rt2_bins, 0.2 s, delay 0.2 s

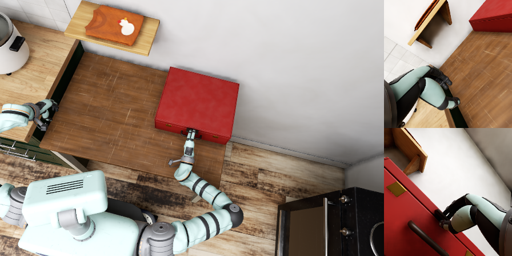R 573 -248 903, 92 3 -39, 39 1 92, 12, tips 13 30 104, 17 54 105, 3 55 106. L 439 322 1043, 0 0 -100, -100 0 0, 32, tips 13 -17 104, 18 -62 105, 3 -61 105. Base. Camera 110 -221 2036, 40 -2 -92, 23 -96 12

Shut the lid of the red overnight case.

0 119 128 130 128 128 128 150 128 125 128 128 130 128 128 130 128 128 128 128 128 128 128 154 128 128 128 128 128 128 128 128 128 128 128 128
